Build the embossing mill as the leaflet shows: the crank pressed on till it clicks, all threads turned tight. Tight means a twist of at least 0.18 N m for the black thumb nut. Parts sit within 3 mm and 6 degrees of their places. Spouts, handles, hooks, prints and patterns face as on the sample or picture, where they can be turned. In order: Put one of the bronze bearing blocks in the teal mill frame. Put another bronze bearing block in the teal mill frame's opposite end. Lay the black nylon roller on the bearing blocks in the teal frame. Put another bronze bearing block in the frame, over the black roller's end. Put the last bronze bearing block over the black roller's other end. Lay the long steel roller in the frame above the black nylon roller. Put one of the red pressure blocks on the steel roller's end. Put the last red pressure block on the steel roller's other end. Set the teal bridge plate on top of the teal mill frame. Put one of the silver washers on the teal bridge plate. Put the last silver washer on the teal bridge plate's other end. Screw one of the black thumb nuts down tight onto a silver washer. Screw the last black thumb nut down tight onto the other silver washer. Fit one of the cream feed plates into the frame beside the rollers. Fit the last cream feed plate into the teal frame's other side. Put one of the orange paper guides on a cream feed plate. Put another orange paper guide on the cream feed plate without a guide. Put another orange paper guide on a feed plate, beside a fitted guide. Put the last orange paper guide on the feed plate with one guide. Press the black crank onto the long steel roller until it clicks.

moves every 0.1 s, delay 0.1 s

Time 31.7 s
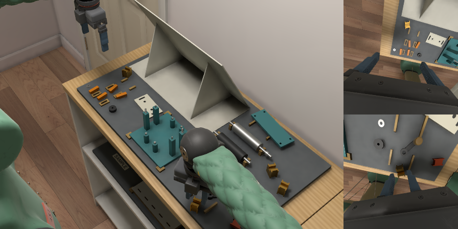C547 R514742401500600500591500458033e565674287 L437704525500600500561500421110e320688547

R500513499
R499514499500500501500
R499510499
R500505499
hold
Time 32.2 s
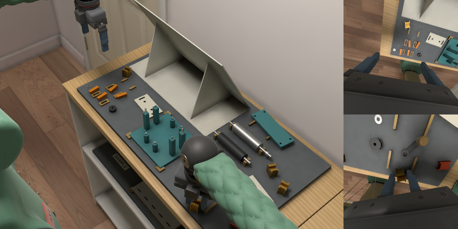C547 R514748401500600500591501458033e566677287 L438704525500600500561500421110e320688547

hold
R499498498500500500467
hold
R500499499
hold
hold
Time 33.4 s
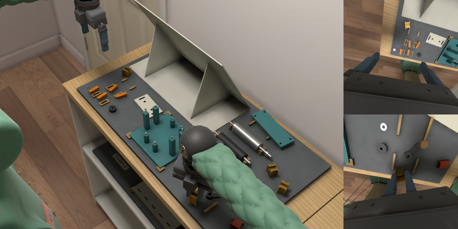C547 R512741409499600499587500451021e567670300 L437704525500600500561500421110e319688547

R488471544498513500500e500477557
R488471545498513500500e497477557
R488471545497514499500e495478558
R488472544497514499500e493480555
R488474544498513499500e490481554
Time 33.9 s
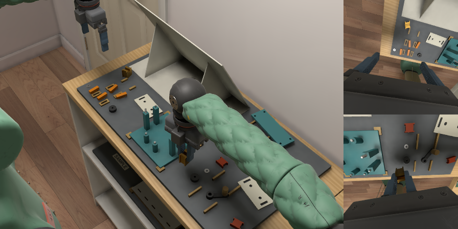C547 R507728430499600494574496433021e566659322 L437704525500600500561500421110e320688547

R490485538499511500500e491488545
R492497530499508500500e493495538
R495507518499505500500
R498512507
R499509500
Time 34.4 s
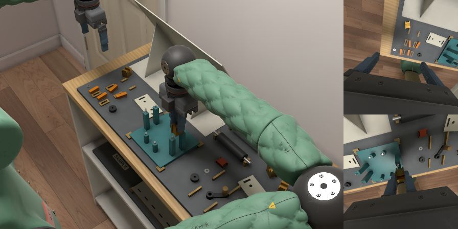C547 R502723448498599490561493421021e562652343 L437704525500600500561500421110e320688547

hold
hold
hold
hold
hold
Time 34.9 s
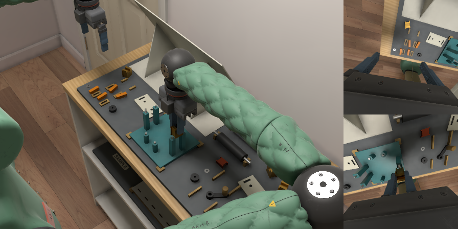C547 R502726449498599490561493421021e562654344 L437704525500600500561500421110e320688547

hold
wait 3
R500500499
R500502498501500499500
hold
R501500498
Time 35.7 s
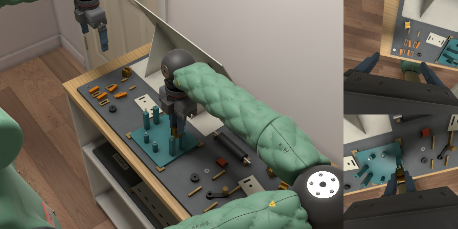C547 R502727449499600490561493421021e562654344 L437704525500600500561500421110e320688547

hold
R501500499
R501500498502500500500
R500500498505500499500
R500501497507501499500
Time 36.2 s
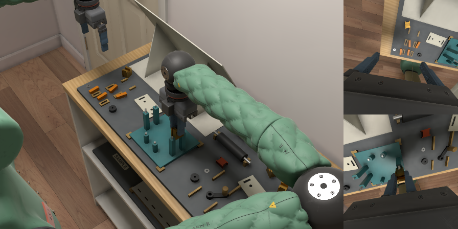C547 R502727449499600492561494421021e563655343 L437704525500600500561500421110e320688547

R500501497506501499500
R500501497504500499500
hold
hold
hold
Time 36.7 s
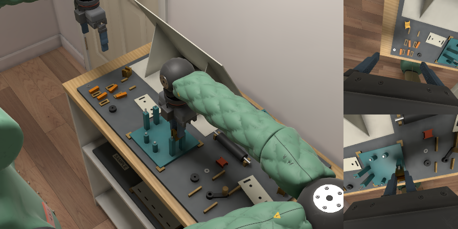C547 R502728448500600501561501421021e564656339 L437704525500600500561500421110e320688547

hold
R500507498
R500516498
R500521498e503512508
R500523498e503512508
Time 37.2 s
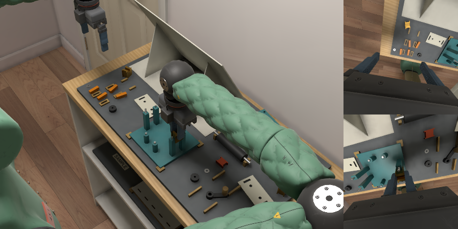C547 R502733448500600501561501421021e565659340 L437704525500600500561500421110e320688547

R500523498e503513508
R500523498e503514509
R500518498e503512507
R500512498e502510506
R500507498e501507505
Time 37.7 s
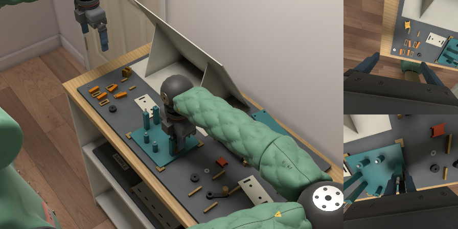C547 R502743448500600501561500421021e566663342 L437704525500600500561500421110e320688547

Re501505504
hold
hold
R500498499
hold
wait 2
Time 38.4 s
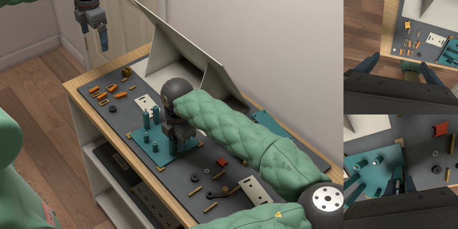C547 R502745448500600500561500421021e566664342 L437704525500600500561500421110e320688547

R500499498500500500510
R500499498500500500509
hold
hold
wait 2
R500489499
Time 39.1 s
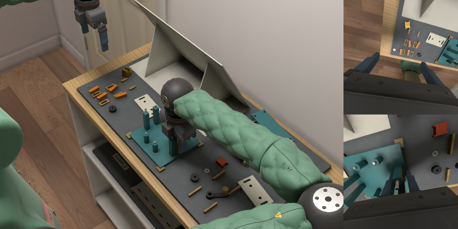C547 R502745448500600500561500421030e566664342 L437704525500600500561500421110e320688547

R500478499
R500464499
R501456497e495482494
R507453494500499500500e495480488
R517456490500498500500e497485481
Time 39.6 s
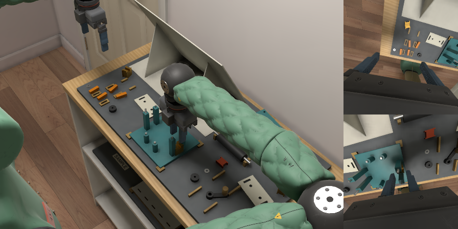C547 R503730448500600500561500421030e565658339 L437704525500600500561500421110e320688547

R531476484500496500500e503501472
R543496479500494500504e507514466
R549510476500493500500e509522463
R549513476500493500500e507522466
R548513476500493500500e505520467
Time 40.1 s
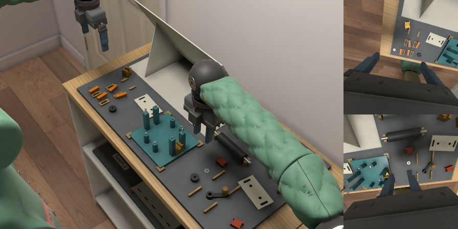C547 R525725437500600500569501428034e566661318 L438704525500600500561500421110e320688547

R546512477500494499500
R547512476500494499500
R548513476500493500500
R548513476500493500500e500515474
R548513476500493499500
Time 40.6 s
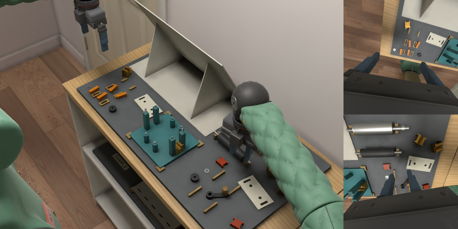C547 R547731427499600501576501436034e568669303 L437704525500600500561500421110e319688547

R548512476500493499500
R544512478500494500500
R540511480500495500500
R531511484500495499500e500510492
R521510489e500505496
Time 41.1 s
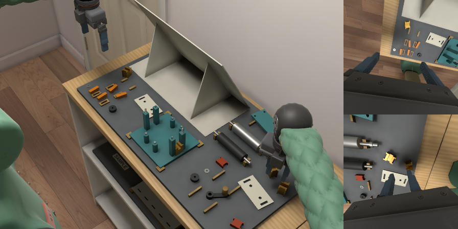C547 R570738416499600500583501445034e567676290 L437704525500600500561500421110e319688547

R512509493500498499500
R506505496500499500500
hold
hold
hold
